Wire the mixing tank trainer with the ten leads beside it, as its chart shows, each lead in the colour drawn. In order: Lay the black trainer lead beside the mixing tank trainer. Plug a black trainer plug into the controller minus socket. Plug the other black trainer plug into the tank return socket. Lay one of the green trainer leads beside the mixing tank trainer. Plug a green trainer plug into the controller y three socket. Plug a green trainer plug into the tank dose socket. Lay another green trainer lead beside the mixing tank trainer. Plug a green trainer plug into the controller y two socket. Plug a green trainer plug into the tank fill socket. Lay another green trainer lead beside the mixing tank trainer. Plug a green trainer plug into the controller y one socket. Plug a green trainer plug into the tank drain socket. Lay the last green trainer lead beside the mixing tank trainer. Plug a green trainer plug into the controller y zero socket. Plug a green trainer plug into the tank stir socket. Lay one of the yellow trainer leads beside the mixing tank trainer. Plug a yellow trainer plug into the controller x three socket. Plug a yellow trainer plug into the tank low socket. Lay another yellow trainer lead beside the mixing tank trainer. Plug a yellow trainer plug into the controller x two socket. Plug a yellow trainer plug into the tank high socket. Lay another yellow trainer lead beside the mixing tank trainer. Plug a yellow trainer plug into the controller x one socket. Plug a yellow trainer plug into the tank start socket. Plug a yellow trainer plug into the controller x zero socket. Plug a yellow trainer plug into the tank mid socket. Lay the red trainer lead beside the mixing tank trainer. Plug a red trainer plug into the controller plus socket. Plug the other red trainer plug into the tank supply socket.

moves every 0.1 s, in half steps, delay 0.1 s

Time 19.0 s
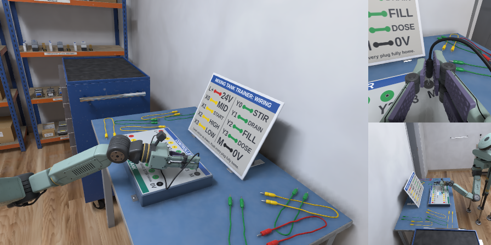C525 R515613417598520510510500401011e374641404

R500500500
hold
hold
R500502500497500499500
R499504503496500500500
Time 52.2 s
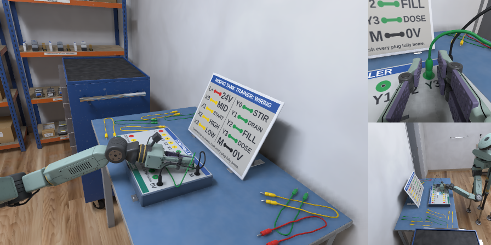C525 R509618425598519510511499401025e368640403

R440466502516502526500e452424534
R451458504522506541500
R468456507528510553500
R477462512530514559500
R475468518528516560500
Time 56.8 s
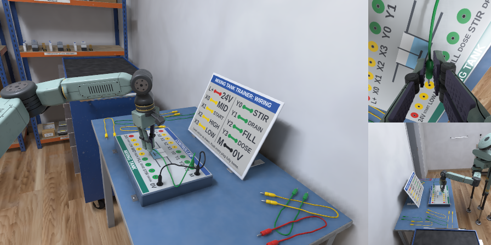C525 R475613440514599505435513425011e381568423

R488476497481478443500
R486478493477478442500
R484482489475480443500
R482488484471482445500
R481492482470484446500
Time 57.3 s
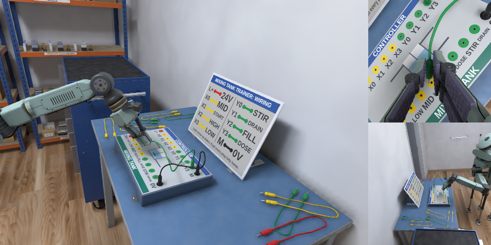C525 R471607438561579496462525411011e355589417

R480496480468486446500
R480500478467488445500
R483504477465492445500
R491510475464494448500
R508524474469498459500
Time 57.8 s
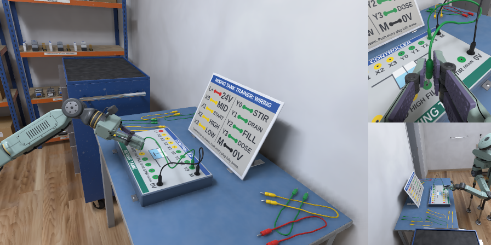C525 R466606432592537487482511402011e342624400

R524534474477498467500
R530534483487500481500
R526526491
R516514497
R506506499
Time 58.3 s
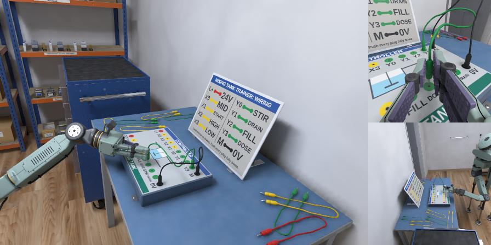C525 R472614428598515484484500401011e348645387

hold
hold
R498502501496500500500
R496506502492500501500
R498508501
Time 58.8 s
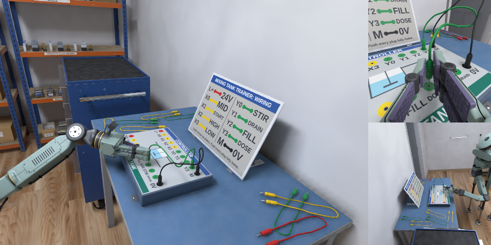C525 R472614428598515484484498401011e349645387

R500508500
R500512500
R500514500
R500510500
hold
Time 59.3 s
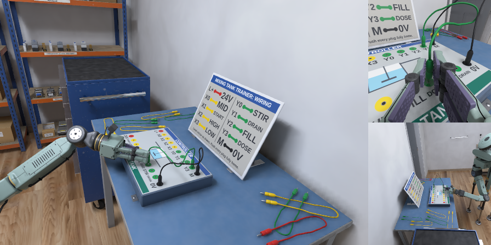C525 R472617428598515484484497401011e349646386

hold
R502516499500500504500
R502526499501500506500
R502530499501500506500
R502532499
R502524499
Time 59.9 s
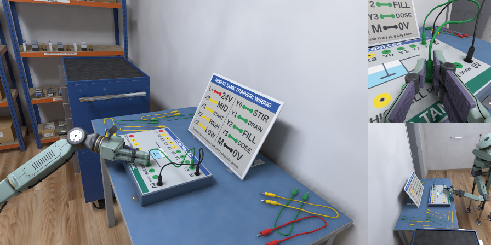C525 R472619428597516485485497401011e349647385

hold
R504524498
hold
R504522498
R502512499501502506500
R502500499499502503500
R500498500
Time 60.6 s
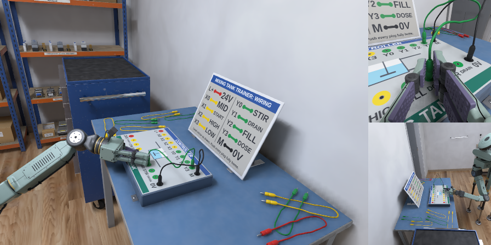C525 R472619428598515485485497401011e349648384

R500498500500502500514
R500498500500500500500
hold
hold
R497500499
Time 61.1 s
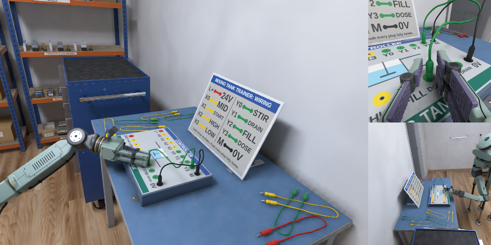C525 R472619428597516484485496401022e349647385

R483496501
R465492505
R433478501508502503500
R413462497518504507500
R433428492535508515500
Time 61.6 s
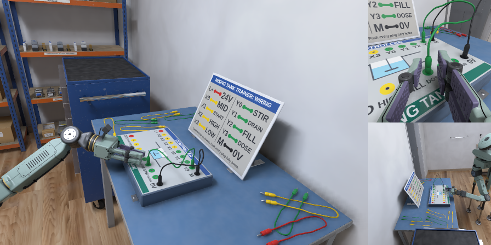C525 R464617428597517484484498401025e345647382

R469398490550514524500
R498380490556518528500
R512378493556522528500
R524382490553524527500
R535382485554528529500
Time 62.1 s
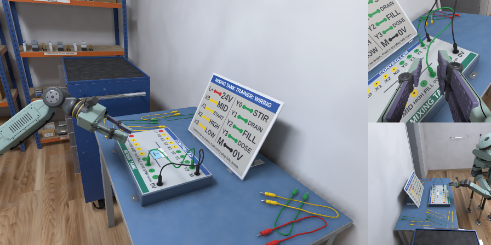C525 R456592426589543485469533411025e337618399

R551396477551530528500
R570408469549534527500
R584434463544534525500
R588456461535528520500
R570476469521516513500
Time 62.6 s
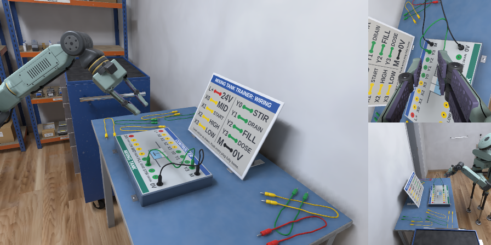C525 R471566419569571488435554446025e356576418

R546488480509506505500
R523498492
R508500499499500498500
hold
hold
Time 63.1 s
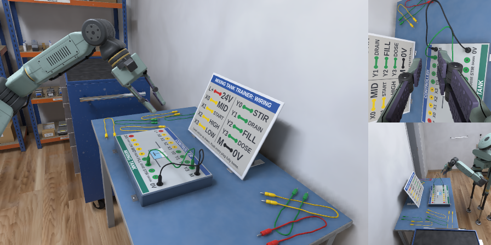C525 R482562415564576490428554456025e368566420

hold
hold
R498502501
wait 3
B500499500
B502495500
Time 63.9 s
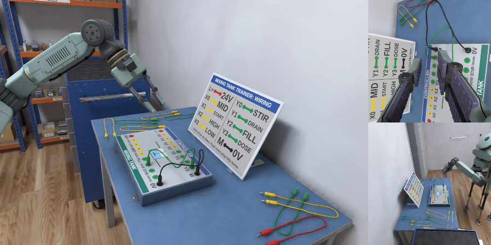C525 R482563415564576490428554456025e368567420

B505489500
B508483500
B511477500
B513472500
B515468500
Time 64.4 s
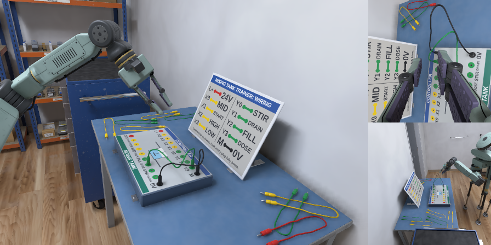C525 R488563413564576490429554456025e375567418

B517464500
B518461499
B519458499
B520457500
B520456500
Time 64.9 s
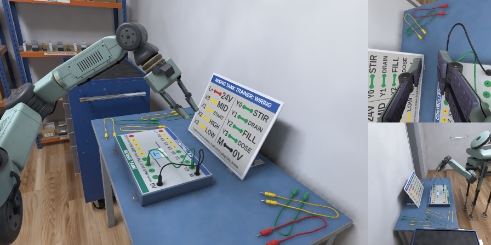C525 R507563407564576489428554456025e395567411

R501500502 B519458500
B519459500
B518461500
B517464499
B515467499
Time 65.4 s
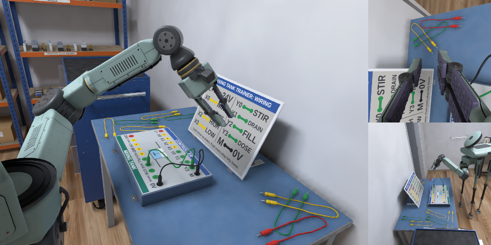C525 R533563398564576490428554456025e418567403

B513471500
B510477500
B508483500
B506488500
B503494500
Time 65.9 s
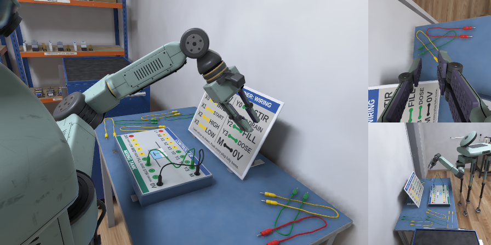C525 R547563393564576489428554456025e433567398

hold
hold
hold
hold
hold
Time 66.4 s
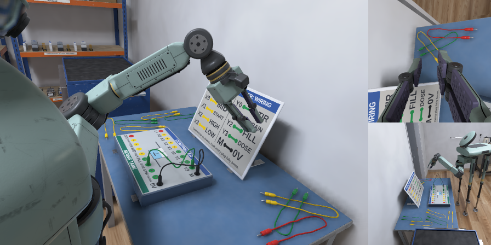C525 R549563392564576489428554456025e435567397

R500502500
R506512499
R515528495503504503500
R526550491513514510500
R535568485523526518500
R540580482531536526500
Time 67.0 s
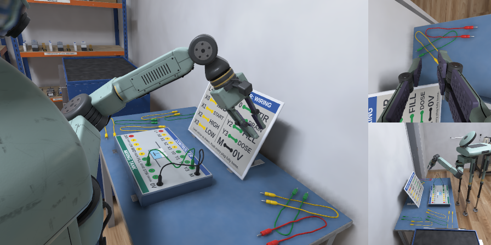C525 R552568391561578490425554461025e437568398

R542582481533542529500
R544584481529546531500
R544586481527546532488
R542584481524548531500
R542584481523550532500
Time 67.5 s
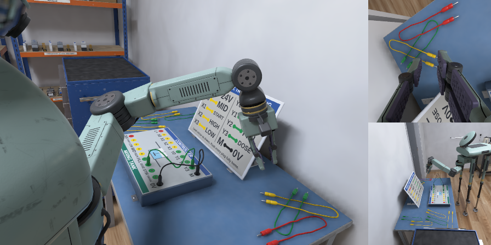C525 R563590387535594494407535507023e458565400

R544588481519552533500
R542586481514548533500
R538588483509540526500
R535586485506530519500
R522566490504516509500
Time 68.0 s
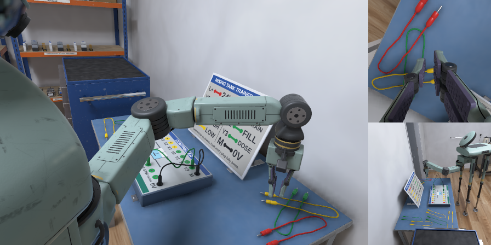C525 R575613382504600499414505551013e484567396

R509542496
R502520499
R500506500
hold
hold
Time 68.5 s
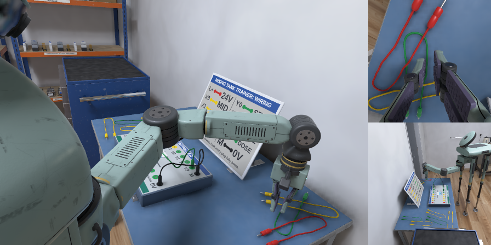C525 R578624381500600500418500557013e489571395

R501510502500502500500
R503524501500506500500
R505542502500510500500
R505548502500510500500
R503542501
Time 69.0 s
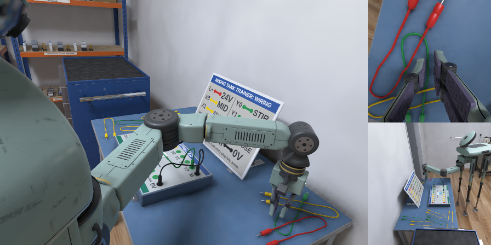C525 R578629381500600500420500560013e489574395

R502530499500502500500
R500514500
R500504500500500500487
hold
hold
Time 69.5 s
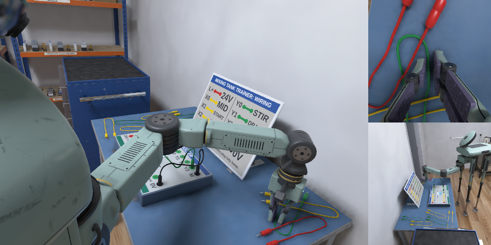C525 R579635381500600500422500562010e489577396

R500502500
hold
hold
R498500501
R494498507
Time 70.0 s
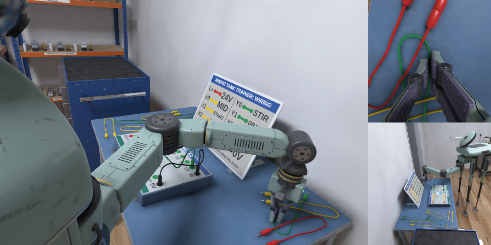C525 R579635381500600500422500562003e490577396

R488496516
R476494530
R461494541
R442490532500498500500
R428484514500494500500
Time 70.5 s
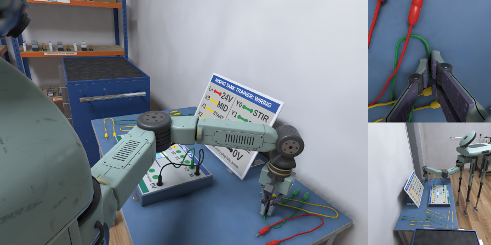C525 R574634387500600500422500562003e484577398

R422466510501488502500
R424450511499480503500
R425432503498468501500
R431420491498462501500
R446402482501458497500
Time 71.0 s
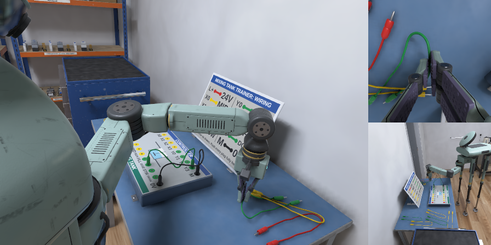C525 R554624390500600500413500549003e464571401

R459386476502456490500
R473372479509456472500
R482366484516456452500e409456481
R488364492518458431500
R488368499516460421500
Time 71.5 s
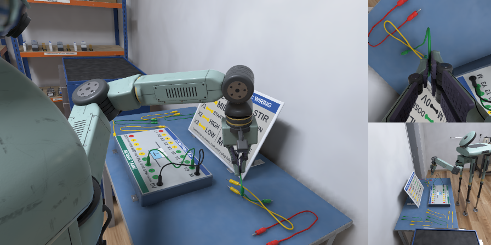C525 R543590384525596513403523510003e446557397

R486366508511462421500
R482372519504466430500
R480376533494468446500
R472380545481468462500
R464384557474470475500
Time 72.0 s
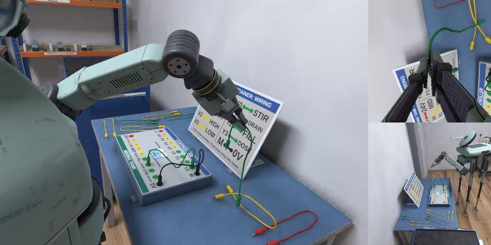C525 R538557389567567533434573484003e421559390

R457396567472472482500
R448406580471472484500
R440418587471472484500
R434436594470470487500
R432456598470470487500
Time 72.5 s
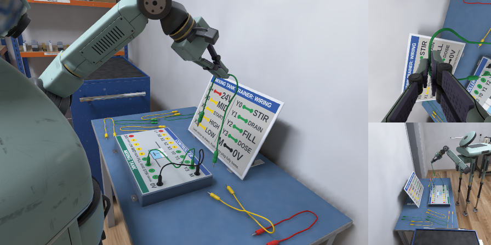C525 R524532408569564533455574450003e417555386

R429474601472472486500
R424488605471472484500e484518498
R423504608471470484500e486524502
R423518608470470487500
R425530607471472489500
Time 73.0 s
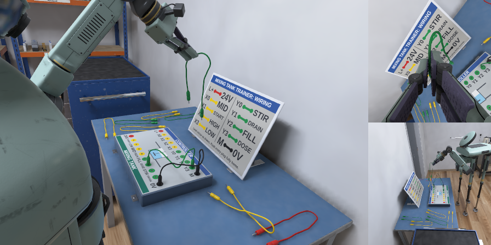C525 R504527435569564533481560422003e413557385

R423538608470472487500
R424544605472470486500
R424548605472470486500
R429554597472472486500
R437562585472472486500
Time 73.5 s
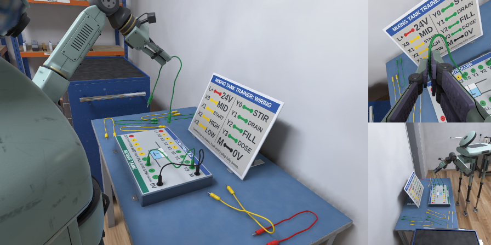C525 R483538463569564533510537408003e411563386

R457568552470470487500
R480568513471470489500
R494566487472472491500
R504566470473476492500
R524566441476482500500
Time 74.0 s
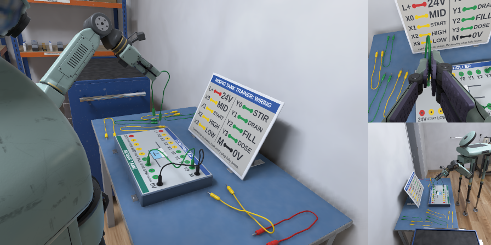C525 R475556470568565534537510408003e407572385

R542564412480488509500
R552560394484494518500
R554562389483498525500
R554564393481502532500e505480502
R555568397479502537500e521470513
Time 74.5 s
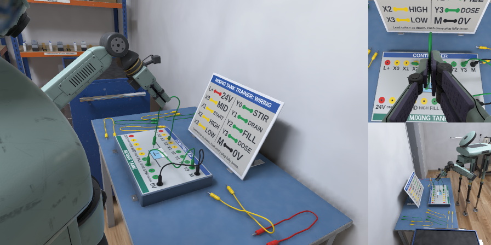C525 R487573446555578528545500411003e398578380

R553578407478502545500
R551586412474502551500
R545590419474502551500
R543590424477502547500e571452532
R534582439484500538500e557454521
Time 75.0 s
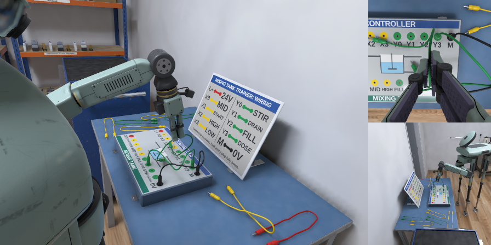C525 R501595423518598509544500410003e409568386

R525570452488500527500e544472516
R519558463491500515500
R516546471494500507500
R511530480
R507520486500500500522
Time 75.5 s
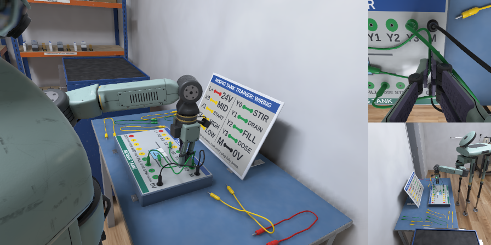C525 R507611412500600500545500411003e419563391

hold
hold
hold
R500500500
hold
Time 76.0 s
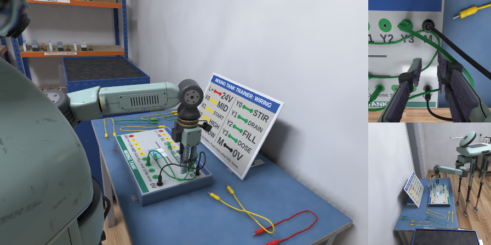C525 R508613411500600500545500410025e420564391

hold
hold
hold
hold
hold
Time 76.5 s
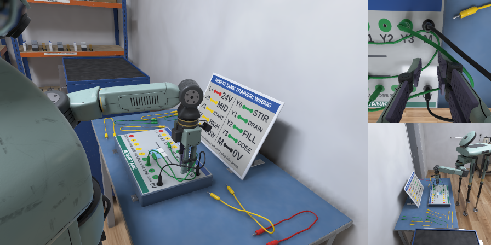C525 R508613411501600500545500410025e420564391

hold
R500484500
R500466500501502502500
R498438501501510502500
R497418503502522504500
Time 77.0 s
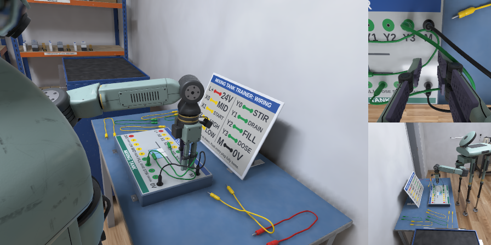C525 R507608411500600500543500410025e420562391

R491420510502540505500
R485438515501554508500
R472458525502562510500e501466487
R461474537503564512500e491470484
R455486542501564513500
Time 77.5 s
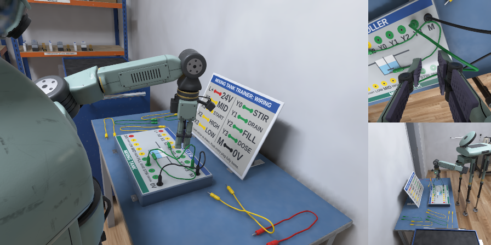C525 R503591415494600504501504400025e423554389

R454496544499564512500e485494491
R454502544499562512500e483486486
R453504542499562513500e485494491
R455512542498564514500e486510498
R459524540496564515500e487514499
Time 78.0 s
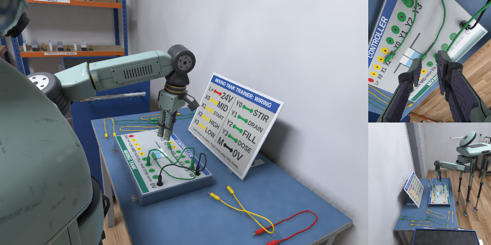C525 R491591426486599508446499416025e419551386

R463536536494564516500e488498492
R469546529494562516500e488498492
R475560522495554513500
R481568517496542511500
R488560512498524505500
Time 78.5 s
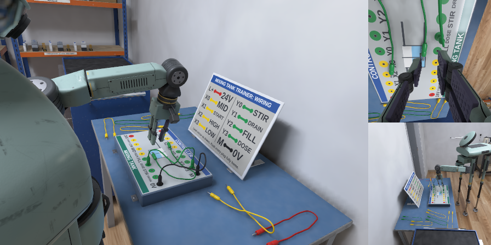C525 R482603434479597512412486455025e416554386

R495542504
R498522501
hold
hold
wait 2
R503510501500502500500
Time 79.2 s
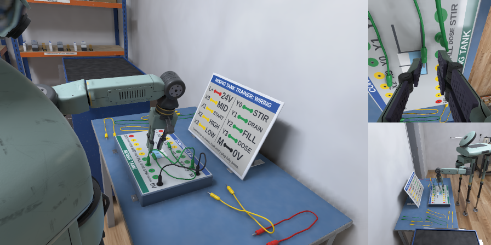C525 R481611435478597513409485461025e414559386

R505524502
R505540502501504502500
R503548503
R503542501
R500528500
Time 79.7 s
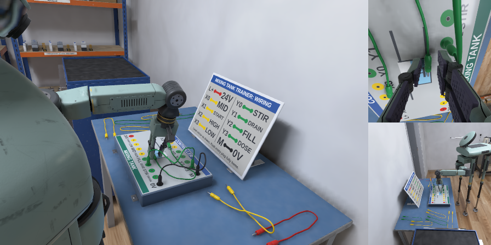C525 R482619436478597513408484463025e414562388

R500514500
R498506501500500500475
hold
hold
hold
hold
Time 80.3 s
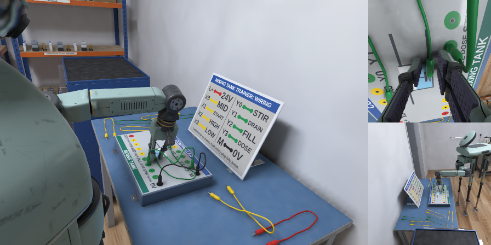C525 R482621436478597514408485464025e414564388

hold
hold
hold
hold
hold
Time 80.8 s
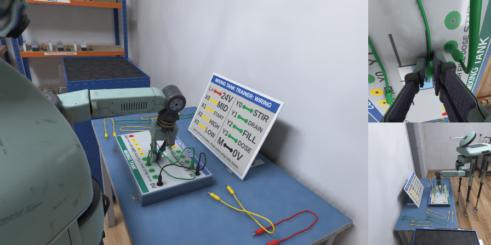C525 R482622436478597514408485463011e414564388

hold
hold
hold
hold
R497500499
R497486499
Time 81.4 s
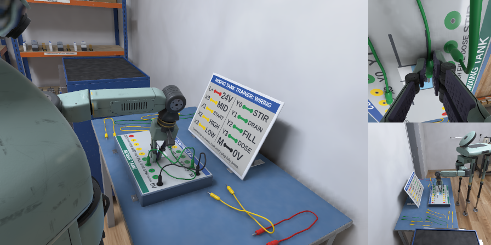C525 R482622436478597514408484464011e414564388

R500468500499498498500
R503448503495492483500
R506438504487484464500
R506440504479476452500
R506448504475472448500
